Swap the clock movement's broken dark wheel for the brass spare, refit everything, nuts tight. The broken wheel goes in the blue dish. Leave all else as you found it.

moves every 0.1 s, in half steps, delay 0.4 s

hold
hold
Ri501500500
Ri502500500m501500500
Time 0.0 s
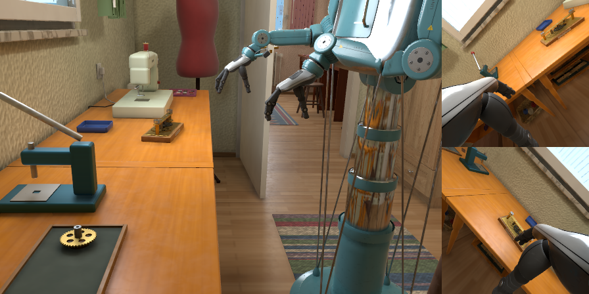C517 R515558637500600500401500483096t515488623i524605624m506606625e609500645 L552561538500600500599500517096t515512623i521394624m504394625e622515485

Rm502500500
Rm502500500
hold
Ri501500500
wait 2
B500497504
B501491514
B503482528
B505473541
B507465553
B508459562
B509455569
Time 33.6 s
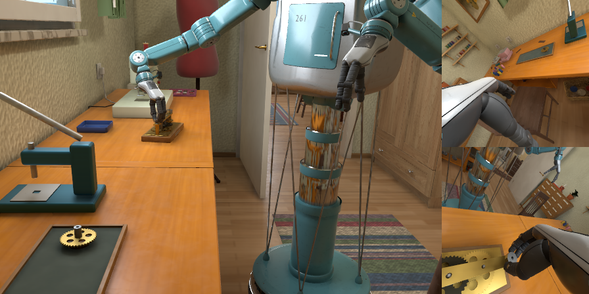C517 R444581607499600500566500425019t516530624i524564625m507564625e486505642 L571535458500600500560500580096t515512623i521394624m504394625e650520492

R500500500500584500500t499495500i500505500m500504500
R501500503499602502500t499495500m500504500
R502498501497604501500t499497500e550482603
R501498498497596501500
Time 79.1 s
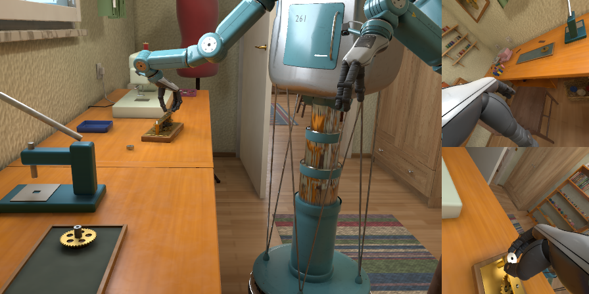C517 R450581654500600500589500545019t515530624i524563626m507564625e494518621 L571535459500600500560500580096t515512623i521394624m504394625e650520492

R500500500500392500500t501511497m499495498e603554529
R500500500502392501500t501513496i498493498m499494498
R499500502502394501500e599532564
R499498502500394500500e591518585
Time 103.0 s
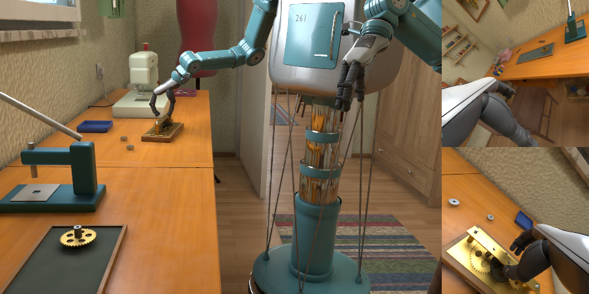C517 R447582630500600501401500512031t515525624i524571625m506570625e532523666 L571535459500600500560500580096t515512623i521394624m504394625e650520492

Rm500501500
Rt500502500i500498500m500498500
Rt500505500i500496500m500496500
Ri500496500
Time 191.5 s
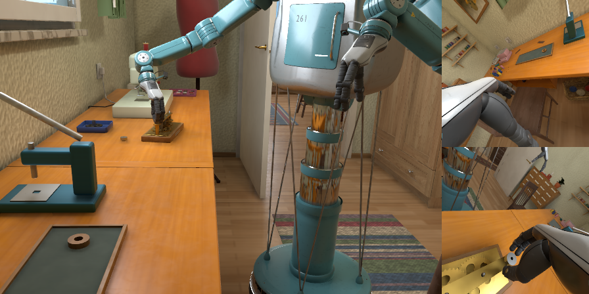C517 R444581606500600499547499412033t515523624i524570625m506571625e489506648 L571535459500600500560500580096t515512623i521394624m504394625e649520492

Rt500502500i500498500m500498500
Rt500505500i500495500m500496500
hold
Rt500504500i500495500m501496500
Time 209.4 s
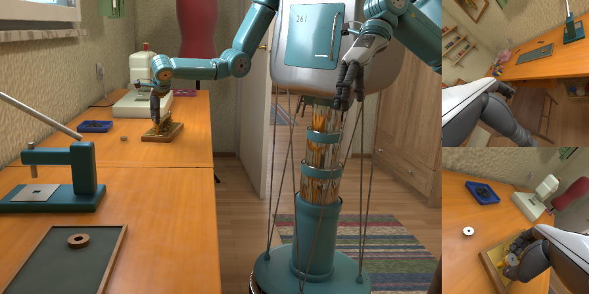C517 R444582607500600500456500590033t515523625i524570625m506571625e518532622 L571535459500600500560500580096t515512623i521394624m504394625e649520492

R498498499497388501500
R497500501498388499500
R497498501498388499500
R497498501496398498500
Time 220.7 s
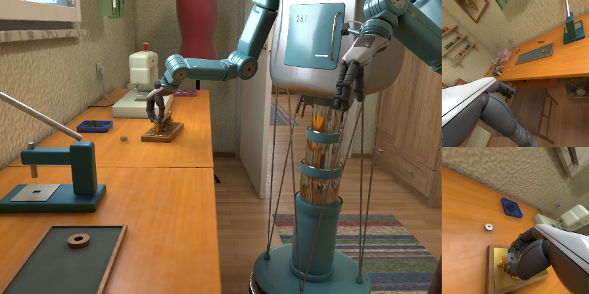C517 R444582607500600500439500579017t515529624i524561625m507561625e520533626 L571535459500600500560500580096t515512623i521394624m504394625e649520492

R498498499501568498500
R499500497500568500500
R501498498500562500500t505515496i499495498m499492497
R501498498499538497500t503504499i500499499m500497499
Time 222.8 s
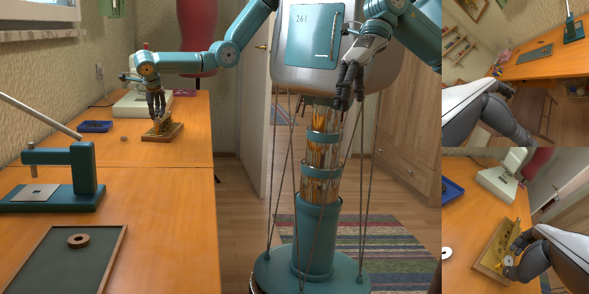C517 R443575606500600500524500597035t515522624i524572625m506572625e505523607 L571535459500600500560500580096t515512623i521394624m504394625e649520492

R455500497500416500500
R453500497499416502500
R454500495497418501500
R453500497497418501500
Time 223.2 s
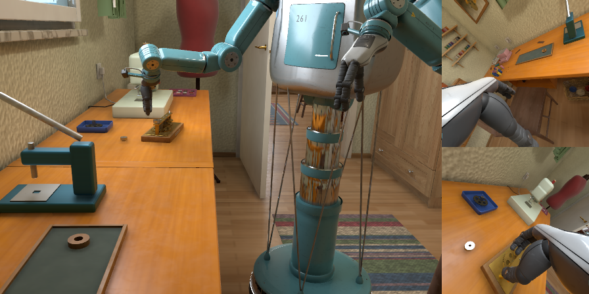C517 R434574606500600500468500595039t515520624i524574625m506574625e507526618 L571535459500600500560500580096t515512623i521394624m504394625e649521492

R453500497497416501500
R455504497497416501500
R457516498497422501500
R465550500497440501500
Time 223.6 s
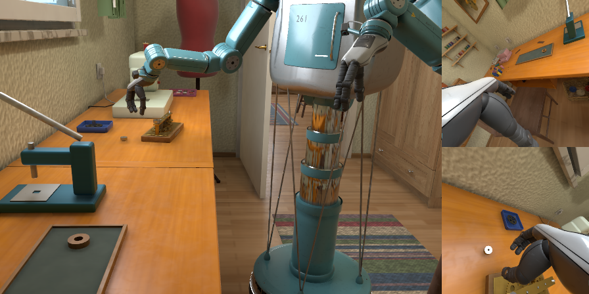C517 R425574605501600501421500561039t515520624i524574625m506574625e507526630 L571535459500600500560500580096t515512623i521394624m504394625e649521492

R476580500497460501500
R489584500497480501500
R496568498
R500538500
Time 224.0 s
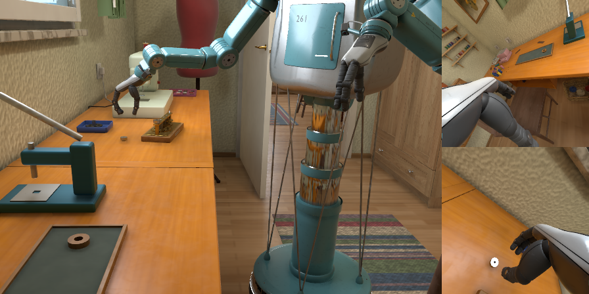C517 R416576604500600501400500508039t515520624i524574625m506574625e503522639 L571535459500600500560500580096t515512623i521394624m504394625e649520492

R500514500
hold
hold
hold
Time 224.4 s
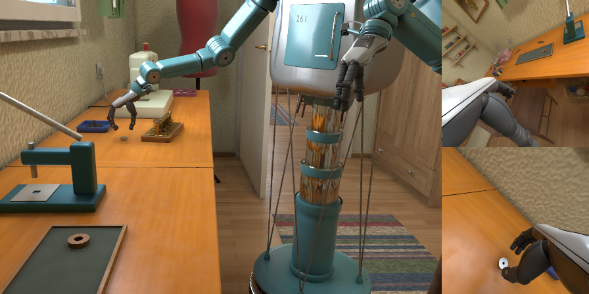C517 R414592604500600500400500495039t515520624i524574625m506574625e501522635 L571535459500600500560500580096t515512623i521394624m504394625e649521492

R499514502
R498528504t500504500m500498500
R498532504t500502500i500499500
R497526501t500502500i500500501m500499500
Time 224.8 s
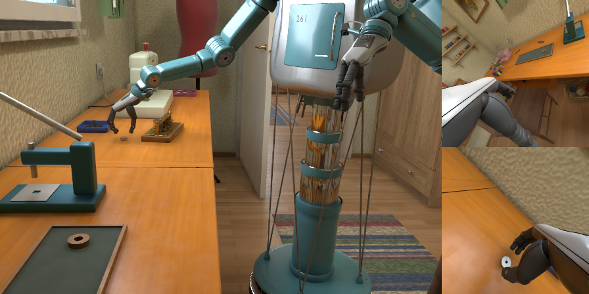C517 R414592604500600500400500495039t515520624i524574625m506574625e501522635 L571535459500600500560500580096t515512623i521394624m504394625e649521492

R500514500t500506499i500497500m500497499
Rt500501500i500497500m500499500
R500500500t500503500i500498500m500498500
Rt500499501i500499501
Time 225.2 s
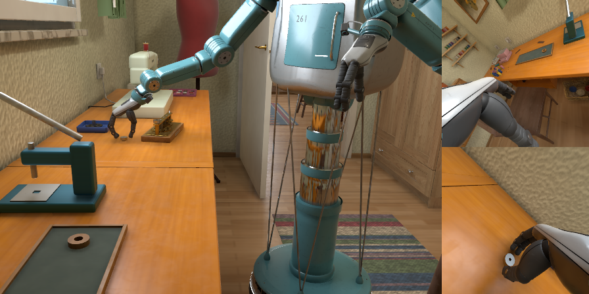C517 R413598605500600499400500495036t515522624i524573625m506572625e500521631 L571535459500600500560500580096t515512623i521394624m504394625e649521492

Rt500502500i500496500m500496500
Rt500503500i500495500m500495500
Rt500504500i500494499
Ri500495500m500495500
Rt500503500i500495500m500495500
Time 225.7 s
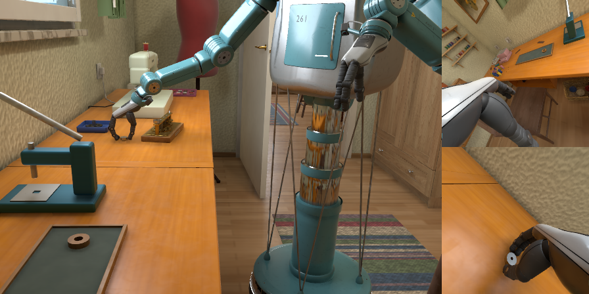C517 R413598604500600499400500495030t515525624i524570626m506569625e499521631 L571535459500600500560500580096t515512623i521394624m504394625e649521492

Rt500499500i500501500
Rt500503499i500499499m500500499
Rt500509498i499497499m500499499
Rt501513497i499495499m500497498
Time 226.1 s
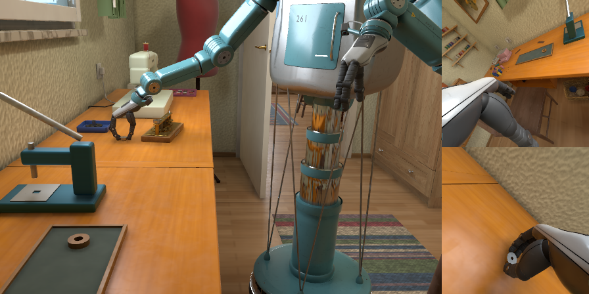C517 R413598604500600499400500495022t516528624i524564626m506564625e499521631 L571535459500600500560500580096t515512623i521394624m504394625e649521492

Rt500509498i499496499
Ri499495499m500495499
hold
Ri500494499
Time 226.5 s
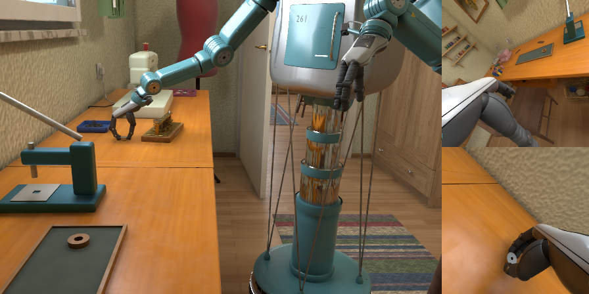C517 R413598604500600499400500495020t515529624i524564625m506564625e499521631 L571535459500600500560500580096t515512623i521394624m504394625e649521492

Rt501509498
Rm500496498
R500492500
R500478500t500510497m500495498
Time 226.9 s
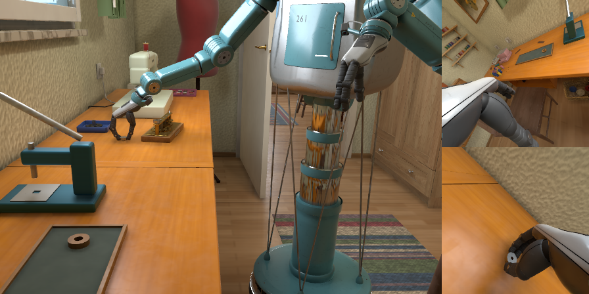C517 R413598604500600499400500495019t515529624i524564625m506563625e499521631 L571535459500600500560500580096t515512623i521394624m504394625e649521492

R500456500
R502432501e505496542
R502412505500494500500
R509404515501484498500t501512497i498494498
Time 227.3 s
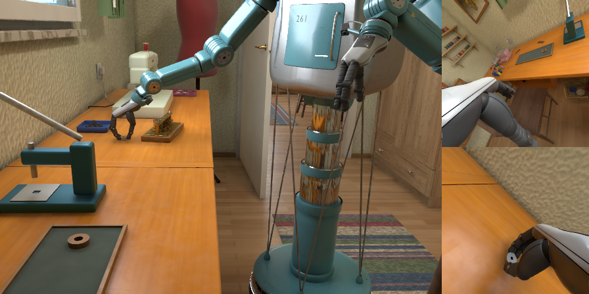C517 R413596604500600499400500495019t516529624i524563626m506563625e500522632 L571535459500600500560500580096t515512623i521394624m504394625e649521492

R523420532501466498500
R538454552501442498500
R549484566501426498500
R553496572498420499500
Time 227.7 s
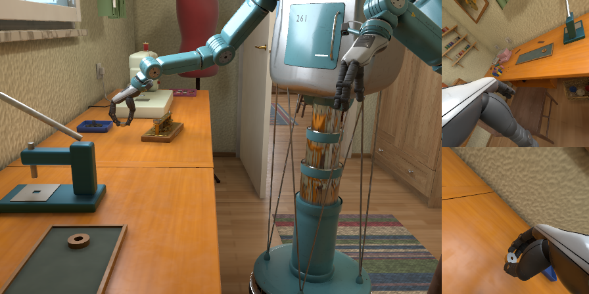C517 R414580606500600500400500490019t516530624i524563626m507563625e501520643 L571535459500600500560500580096t515512623i521394624m504394625e650520492

R551498573498420499500
R548498574498422499500e509456554
R547498571498422499500
R550500570498420499500
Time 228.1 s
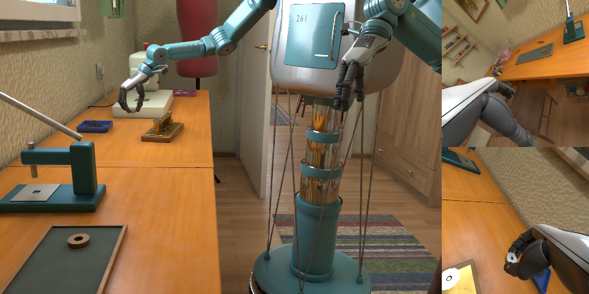C517 R424574618500600501416501446019t516530624i523564625m507563625e504510665 L571535459500600500560500580096t515512623i521394624m504394625e650520492

R549498572499420502500
R551500573500420500500
R552502574500420500500
R551502573498420499500
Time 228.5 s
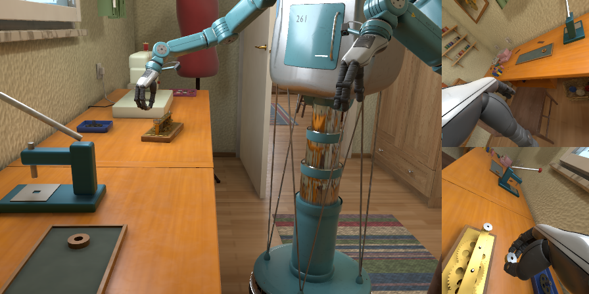C517 R434574632500600501457501409019t516530624i523564625m507563625e506503674 L571535459500600500560500580096t515512623i521394624m504394625e649521492

R544510563501430498500
R533522548501448498500
R521526531501468498500
R511516516501484498500
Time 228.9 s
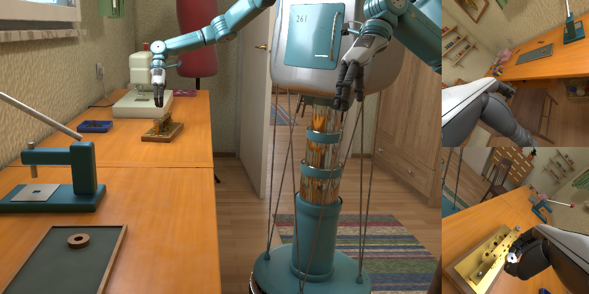C517 R445574647499600500513500401019t516530624i523564625m507563625e503501673 L571535459500600500560500580096t515512623i521394624m504394625e649521492

R503504503
hold
hold
R500504500
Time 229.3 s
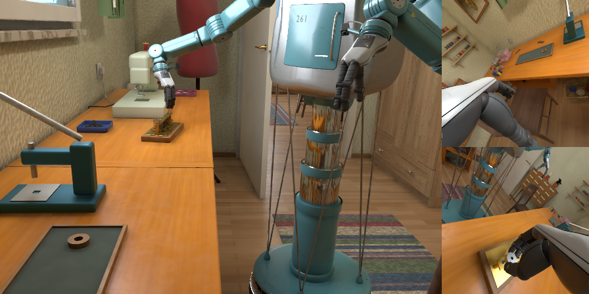C517 R449578654500600499539499408019t516530624i523564625m507563625e499501669 L571535459500600500560500580096t515512623i521394624m504394625e649521492

R500508500
R500508500
R500508500
R500508500
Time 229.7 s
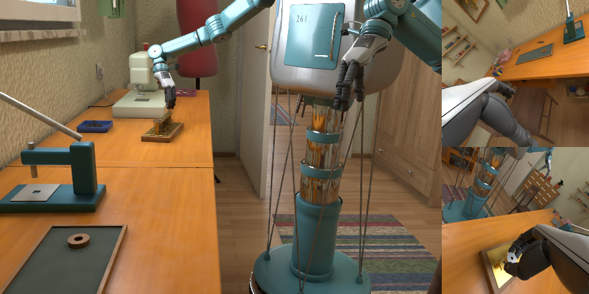C517 R449578654500600500539500408019t516530624i523564625m507563625e499501669 L571535459500600500560500580096t515512623i521394624m504394625e649521492

R500508500
R500506500
R500506500
R500504500
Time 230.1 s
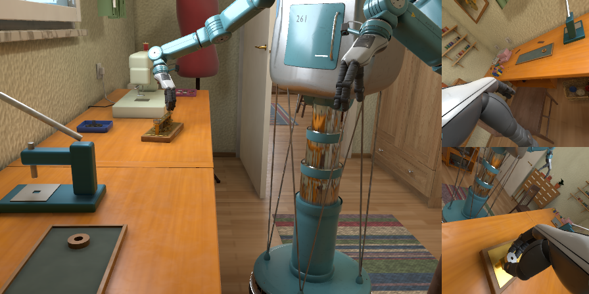C517 R450580654500600500539500408019t516530624i523564625m507563625e499502667 L571535459500600500560500580096t515512623i521394624m504394625e649521492

hold
hold
R500502500502542501500
R500502500502584501500t500511497
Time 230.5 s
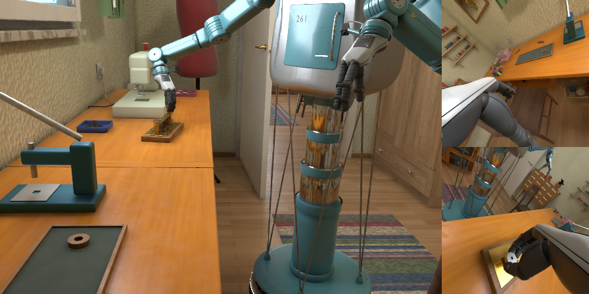C517 R450581654501600500539500408019t516530624i523564625m507563625e498503666 L571535459500600500560500580096t515512623i521394624m504394625e649521492

R500500500499604502500
R499500502497608501500e595494567
R499500502499606502500
R499502502500600500500
